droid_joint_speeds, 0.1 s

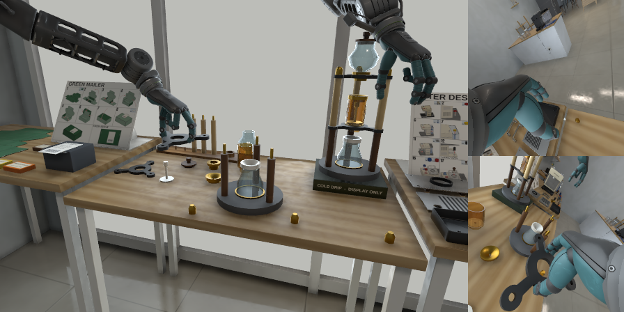R joints -4 46 -94 114 133 52 -104, 59 -63 935, 1 2 -100, 76 65 2, 73, tips 15 5 124, 23 91 127, 6 94 125, -10 43 56. L joints -5 59 -25 115 23 -51 46, 449 327 1074, 0 -1 -100, -100 1 0, 69, tips 15 -5 125, 24 -89 126, 6 -89 125, -10 -40 66. Torso joints 660. Base. Camera 859 -290 1146, -84 44 -32, 46 89 1

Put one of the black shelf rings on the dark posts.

[-0.24, -0.73, 0.35, -0.02, 0.12, 1.01, 0.08, 0.39, 0.000, 0.000, 0.000, 0.000, 0.000, 0.000, 0.000, 0.000, 0.000, 0.000, 0.000, 0.000, 0.00, 0.00, 0.00, 0.00, 0.00, 0.00, 0.00, 0.28, 0.000, 0.000, 0.000, 0.000, 0.000, 0.000, 0.000, 0.000, 0.000, 0.000, 0.000, 0.000, 0.000, 0.000, 0.000, 0.00]
